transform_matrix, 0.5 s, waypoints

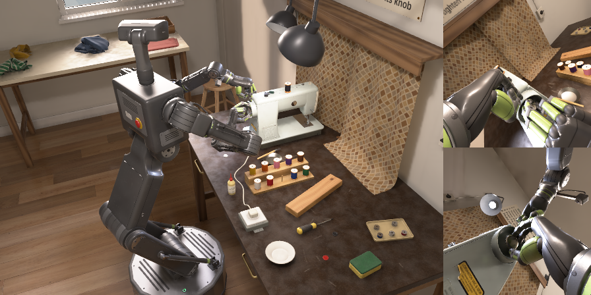R 507 -53 226, 94 -33 9, 7 46 89, 22, tips 16 28 123, 25 70 125, 6 61 123, -10 43 56, -22 42 51. L 520 -49 278, 24 -26 -94, -65 67 -35, 0, tips 21 -44 81, 18 -44 123, 6 -43 74, -10 -40 66, -22 -38 60. Base. Camera -643 -1346 1214, 49 66 -57, 77 -63 -6
right matrix: 0.334 0.075 0.940 0.507 0.825 0.459 -0.330 -0.053 -0.456 0.885 0.092 0.226; gripper: 0.022; thumb: 0.016 0.028 0.123; index: 0.025 0.070 0.125; middle: 0.006 0.061 0.123; ring: -0.010 0.043 0.056; little: -0.022 0.042 0.051
left matrix: -0.718 -0.655 0.237 0.520 -0.696 0.669 -0.261 -0.049 0.013 -0.353 -0.936 0.278; gripper: 0.000; thumb: 0.021 -0.044 0.081; index: 0.018 -0.044 0.123; middle: 0.006 -0.043 0.074; ring: -0.010 -0.040 0.066; little: -0.022 -0.038 0.060
base: 0.000 0.000 0.000

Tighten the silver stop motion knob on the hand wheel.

right matrix: 0.323 0.078 0.943 0.510 0.827 0.460 -0.322 -0.050 -0.459 0.884 0.084 0.222; gripper: 0.031; thumb: 0.016 0.023 0.123; index: 0.025 0.076 0.125; middle: 0.005 0.066 0.123; ring: -0.010 0.043 0.055; little: -0.021 0.041 0.052
left matrix: -0.713 -0.667 0.217 0.521 -0.701 0.672 -0.238 -0.045 0.013 -0.322 -0.947 0.258; index: 0.018 -0.038 0.120; middle: 0.006 -0.044 0.074
